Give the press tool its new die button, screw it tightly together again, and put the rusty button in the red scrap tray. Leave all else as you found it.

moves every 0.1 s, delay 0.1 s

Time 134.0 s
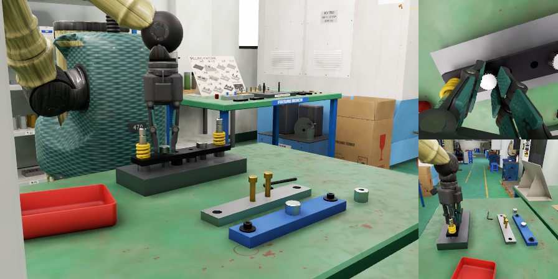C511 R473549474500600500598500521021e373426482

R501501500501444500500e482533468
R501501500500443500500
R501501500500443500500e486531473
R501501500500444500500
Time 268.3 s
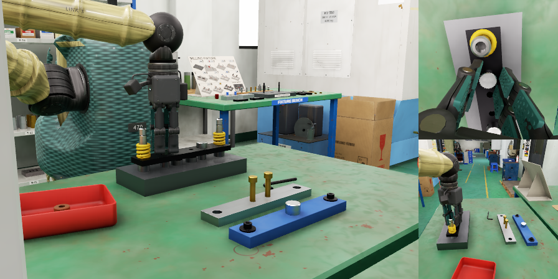C511 R473550473500600500461500592028e357475446

R500500500500448500500e501513495
R500500501500448501500e501514494
R501500500500448500500
R501500500500448500500e500513495
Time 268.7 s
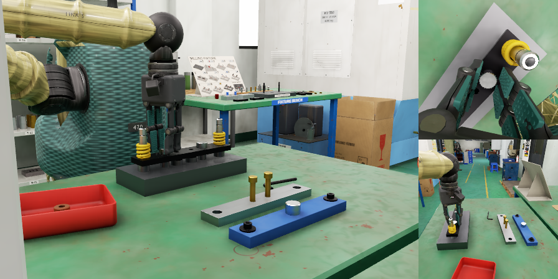C511 R473550473500600500408500538028e358481443

R500499500500448500500
R500500501500448500500e500514495
R500500500500448500500
R500501500500448501500e501513495
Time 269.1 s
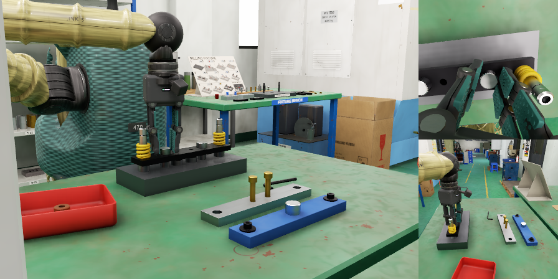C511 R473549473500600500407500463028e358487441

R501500501500448500500
R501501501500448500500e501512496
R500500500500453500500
R500501500500472501500
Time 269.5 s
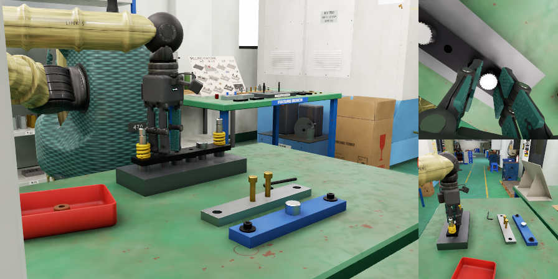C511 R473550473500600500460500409028e358492440

R500500500500491500472
R500499501500501500500
R500499501500503500500
hold
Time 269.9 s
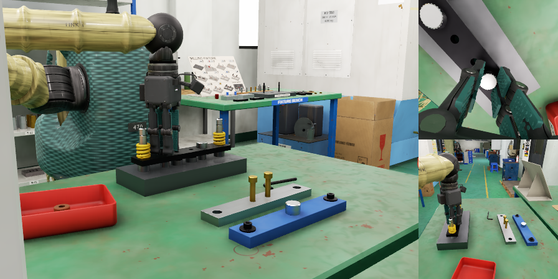C511 R473550473500600500473500404022e358493439

hold
R501499501500522500500e500499500
R501499501500543500500
R501499501500552500500e499490503
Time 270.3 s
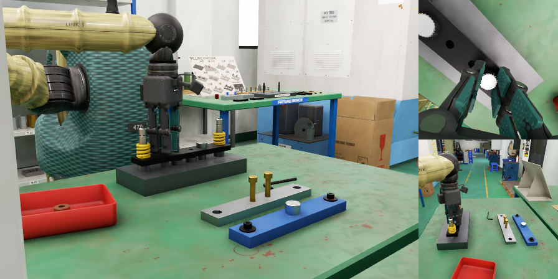C511 R473550473500600500452500412021e358492439

R501499501500552500500
R500499501500552500500e499489504
R500499501500552500500
R501499501500552500500e500488504
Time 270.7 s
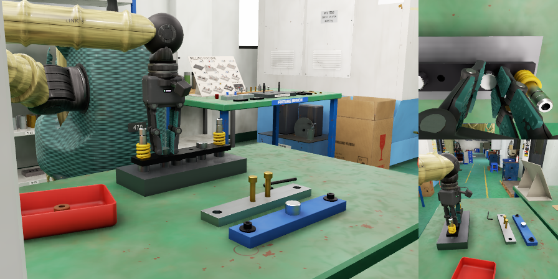C511 R473550473500600500404500471021e358488441

R501499501499552500500
R501499501499552500500e500488504
R501500501500552500500
R501500501500553500500e500488505
